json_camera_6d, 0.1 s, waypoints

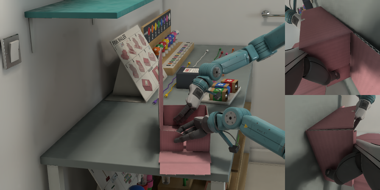R 132 90 1757, -64 72 28, -12 27 -96, 4, tips 14 38 122, 21 56 123, 5 58 123. L 112 141 1526, -87 47 13, 3 31 -95, 0, tips 16 -41 124, 20 -52 125, 6 -54 125. Base. Camera 653, -3 -95 -30
{"right": {"position": [0.132, 0.090, 1.757], "rotation": [0.760, 0.644, 0.082, -0.124, 0.268, -0.955], "gripper": 0.004, "thumb": [0.014, 0.038, 0.122], "index": [0.021, 0.056, 0.123], "middle": [0.005, 0.058, 0.123]}, "left": {"position": [0.112, 0.141, 1.526], "rotation": [0.488, 0.824, 0.287, 0.031, 0.312, -0.949], "gripper": 0.000, "thumb": [0.016, -0.041, 0.124], "index": [0.020, -0.052, 0.125], "middle": [0.006, -0.054, 0.125]}, "base": [0.000, 0.000, 0.000]}

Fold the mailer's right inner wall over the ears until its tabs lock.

{"right": {"position": [0.132, 0.106, 1.763], "rotation": [0.745, 0.659, 0.105, -0.090, 0.255, -0.963], "gripper": 0.000, "thumb": [0.019, 0.065, 0.109], "index": [0.020, 0.040, 0.115], "middle": [0.005, 0.054, 0.121]}, "left": {"position": [0.109, 0.145, 1.526], "rotation": [0.478, 0.831, 0.286, 0.032, 0.309, -0.950], "gripper": 0.001, "thumb": [0.022, -0.079, 0.101], "index": [0.020, -0.031, 0.114], "middle": [0.005, -0.040, 0.117]}, "base": [0.000, 0.000, 0.000]}
